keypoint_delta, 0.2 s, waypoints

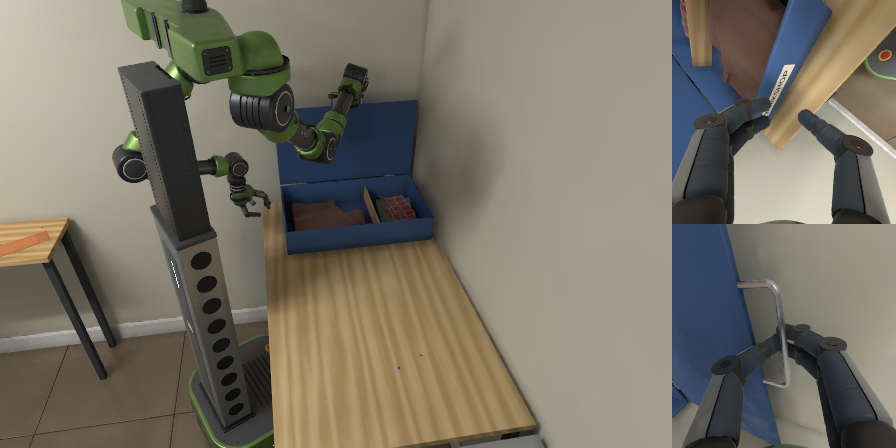R 31 687 1813, -15 34 93, -5 -94 34, 0, tips 0 -7 143, 12 1 145, -12 1 145. L -300 1023 1514, 50 80 34, -67 60 -44, 30, tips 0 24 145, 12 -23 146, -12 -23 147. Base. Camera 1963, -1 59 81, 100 1 0

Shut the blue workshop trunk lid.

R505493474501521490501523493t500520488i500483491m500483491 L500500500503497501497503497t500500500i500500500m500500500 B500500500
